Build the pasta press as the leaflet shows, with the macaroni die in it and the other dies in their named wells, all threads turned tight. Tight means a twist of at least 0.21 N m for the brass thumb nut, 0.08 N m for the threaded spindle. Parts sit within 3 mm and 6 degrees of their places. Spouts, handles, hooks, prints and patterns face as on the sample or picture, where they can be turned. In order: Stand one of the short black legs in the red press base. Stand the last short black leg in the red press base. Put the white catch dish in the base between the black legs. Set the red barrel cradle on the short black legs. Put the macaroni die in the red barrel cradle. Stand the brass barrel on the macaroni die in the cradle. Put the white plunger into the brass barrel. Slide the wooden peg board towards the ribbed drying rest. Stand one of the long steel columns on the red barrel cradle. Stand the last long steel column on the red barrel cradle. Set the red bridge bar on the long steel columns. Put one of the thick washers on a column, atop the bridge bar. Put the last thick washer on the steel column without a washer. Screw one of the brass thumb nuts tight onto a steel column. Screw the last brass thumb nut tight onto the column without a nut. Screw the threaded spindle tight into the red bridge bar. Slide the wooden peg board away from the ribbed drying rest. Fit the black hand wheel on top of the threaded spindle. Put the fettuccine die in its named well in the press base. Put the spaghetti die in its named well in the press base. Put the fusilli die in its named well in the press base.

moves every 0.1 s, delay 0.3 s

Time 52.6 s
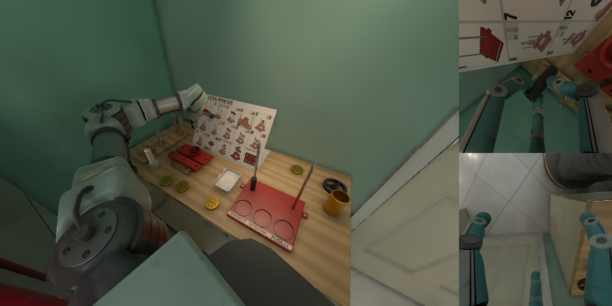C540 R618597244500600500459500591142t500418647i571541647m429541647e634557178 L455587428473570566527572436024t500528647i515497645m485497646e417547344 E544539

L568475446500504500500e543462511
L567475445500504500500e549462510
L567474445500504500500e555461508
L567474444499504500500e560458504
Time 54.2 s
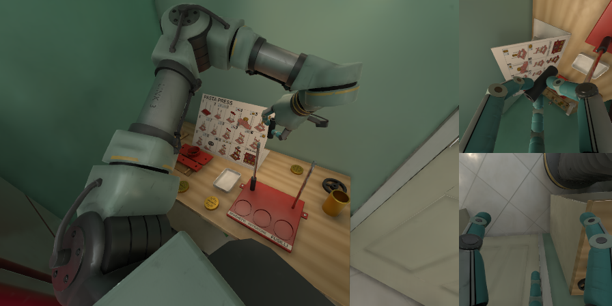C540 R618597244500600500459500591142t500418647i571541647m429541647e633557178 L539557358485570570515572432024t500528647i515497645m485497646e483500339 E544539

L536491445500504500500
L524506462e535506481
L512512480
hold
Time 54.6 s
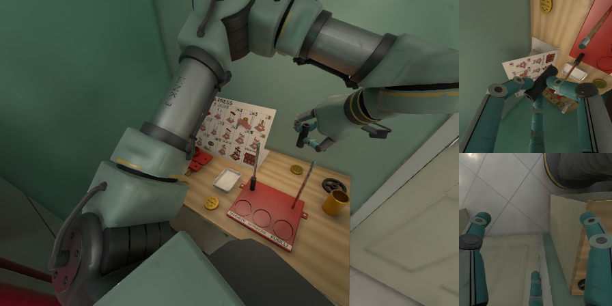C540 R618597244500600500459500591142t500418647i571541647m429541647e633557179 L555550335488570571512572431024t500528647i515497645m485497646e501493326 E544539

L500504498
hold
hold
hold
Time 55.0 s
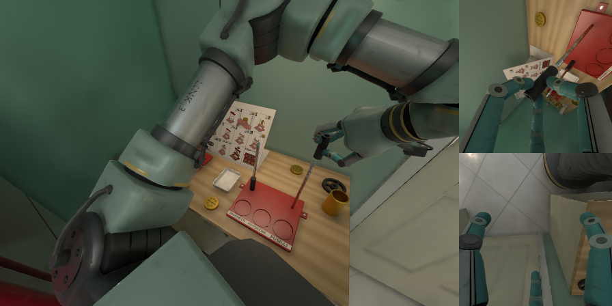C540 R618597244500600500459500591142t500418647i571541647m429541647e633557179 L561552326489570571511572431024t500528647i515497645m485497646e510494321 E544539

hold
hold
L498499501
L496499501
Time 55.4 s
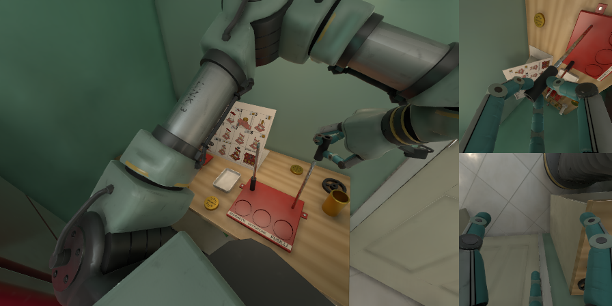C540 R618597244500600500459500591142t500418647i571541647m429541647e633557179 L562552326489570571511572431024t500528647i515497645m485497646e510494321 E544539

L496499501
hold
hold
hold
hold
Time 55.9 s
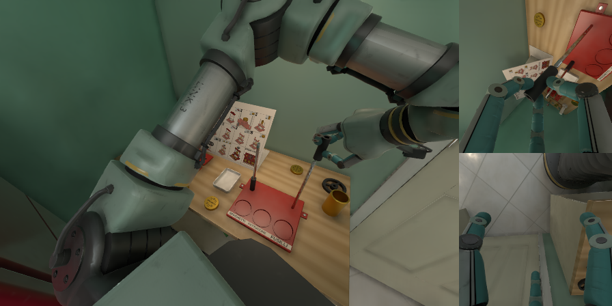C540 R618597244500600500459500591142t500418647i571541647m429541647e633557179 L561552326489570571510572431024t500528647i515497645m485497646e510494321 E544539

L498501501
L498503502501500501500
L498505502
L498506501
L499506500
L499506500
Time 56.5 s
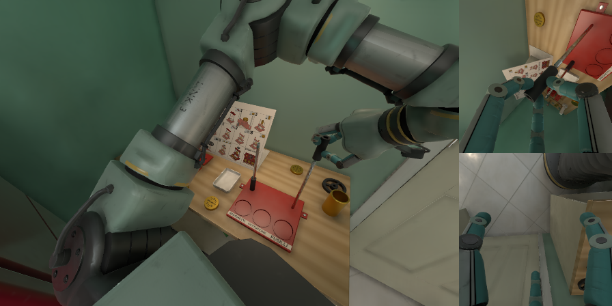C540 R618597244500600500459500591142t500418647i571541647m429541647e633557179 L561553326489570571510572431024t500528647i515497645m485497646e510495322 E544539

L499506500
L498506500
L498506500
L498505500
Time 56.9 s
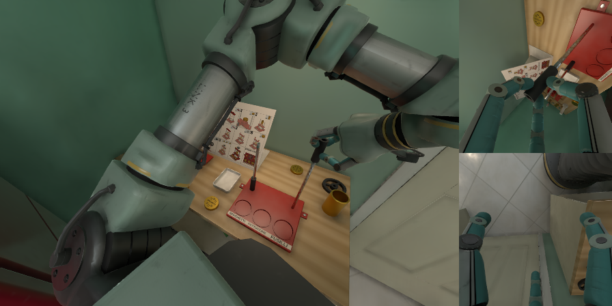C540 R618597244500600500459500591142t500418647i571541647m429541647e633557179 L561555327489569572510572432024t500528647i515497645m485497646e511496322 E544539

L498505500
L498505500
L498506500e503502499
L499506500e503501498
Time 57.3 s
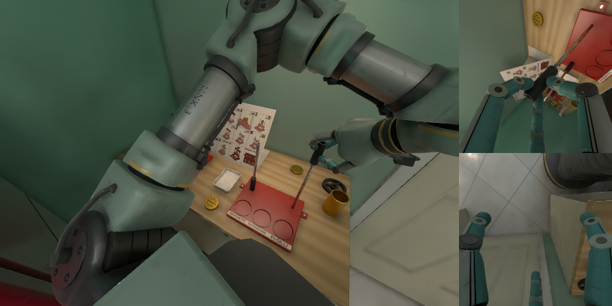C540 R618597244500600500459500591142t500418647i571541647m429541647e633557179 L561557327489569572510572432024t500528647i515497645m485497646e512497323 E544539

L499506499e503501498
L499505499
L498504499
L498502500
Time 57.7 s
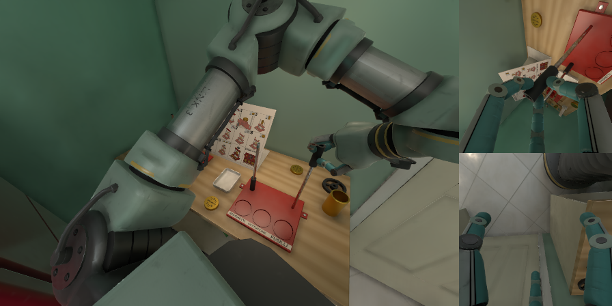C540 R618597244500600500459500591142t500418647i571541647m429541647e633557179 L561559327489569572510572432024t500528647i515497645m485497646e512497323 E544539

hold
hold
L498512500
L499527500
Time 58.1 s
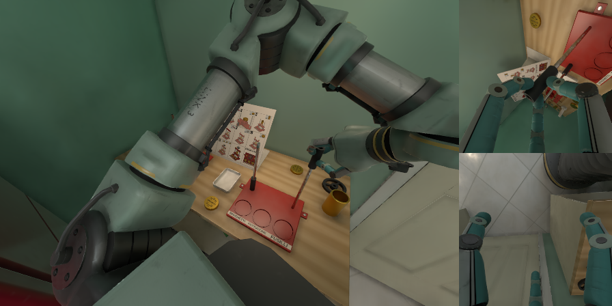C540 R618597244500600500459500591142t500418647i571541647m429541647e633557179 L561561326489569572510572432024t500528647i515497645m485497646e513498322 E544539

L499542500
L499551500
L498555500
L498556499e520544512
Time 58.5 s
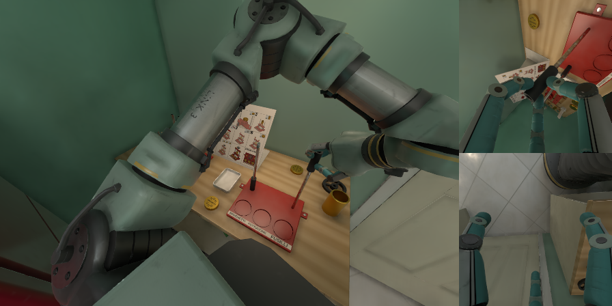C540 R618597244500600500459500591142t500418647i571541647m429541647e633557179 L561566327489569572510572432024t500528647i515497645m485497646e514500323 E544539

L498557500
L498557500
L499557500e519537501
L499557499e518538500
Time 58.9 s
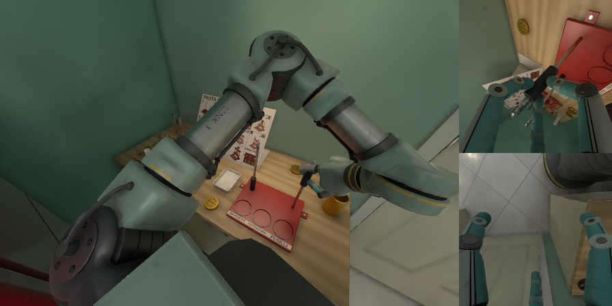C540 R618597244500600500459500591142t500418647i571541647m429541647e633557179 L561583327489569572510573432024t500528647i515497645m485497645e520511327 E544539

L499555499e516539500
L498551500500500499500e513542502
L498541500
L498530500
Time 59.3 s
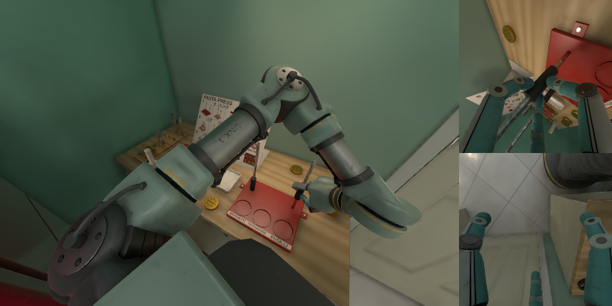C540 R618597244500600500459500591142t500418647i571541647m429541647e633557179 L561602327489569572510573432024t500528647i515497645m485497645e526524328 E544539

L499517499
hold
L499502500
hold
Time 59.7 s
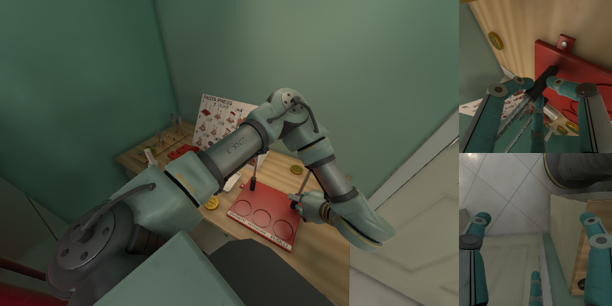C540 R618597244500600500459500591142t500418647i571541647m429541647e633557179 L561615326489569572510573432024t500528647i515497645m485497645e529535328 E544539

hold
Li490502496m510502496
Li499500500m501500500
Lt500502500i501499500m499499500
Lt500503500i502498500m498499500
Lt500505500i503498500m497498500
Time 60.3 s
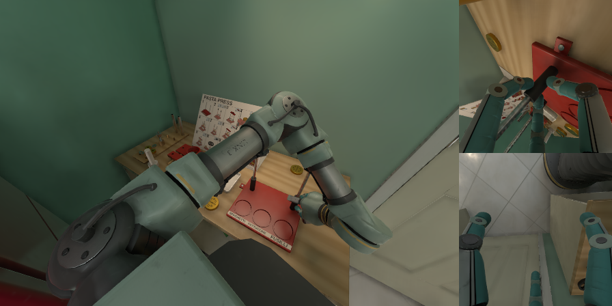C540 R618597244500600500459500591142t500418647i571541647m429541647e633557179 L561617327489569572510573432024t500528647i515497645m484497645e530537328 E544539

Lt500505500i508493500m492494500
Lt500501500i509491501m491491501
Lt500497500i507492501m494492501
Lt500496500i503495501
